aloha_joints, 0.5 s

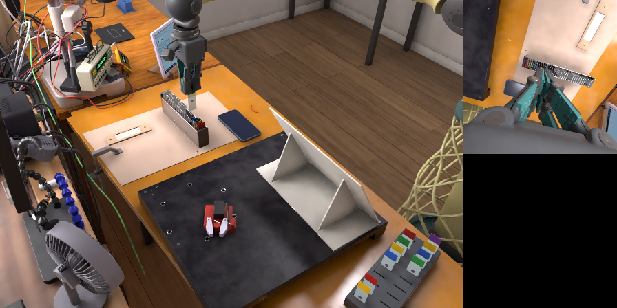R joints 154 74 15 99 -78 -77 16, 631 -652 185, 0 0 -100, -5 -100 0, 0. Torso joints 606. Base. Camera 1157 195 824, -46 -59 -67, -78 62 -1
[2.692, 1.299, 0.262, 1.732, -1.358, -1.338, 0.284, 0.00, 0.606, 0.000, 0.000, 0.000]

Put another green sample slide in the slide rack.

[2.669, 1.291, 0.255, 1.742, -1.367, -1.305, 0.298, 0.00, 0.606, 0.000, 0.000, 0.000]
